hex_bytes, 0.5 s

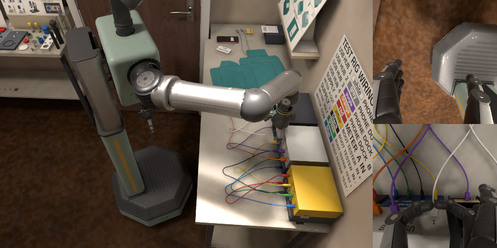R 370 982 702, -2 100 -6, 2 6 100, 0, tips 0 -12 129, 23 90 139, 0 6 130, -23 87 140. L -287 1421 1127, 0 100 0, 36 0 -93, 126, tips 0 76 145, 23 -74 147, 0 -74 147, -23 -74 147. Base. Camera 1891, -2 79 62, 100 2 0

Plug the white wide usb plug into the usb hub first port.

87A7FE76E800800800E378007E080380084B7C280082F8088008627B2800800800800800800000800800800800800800800800800800800800800800800
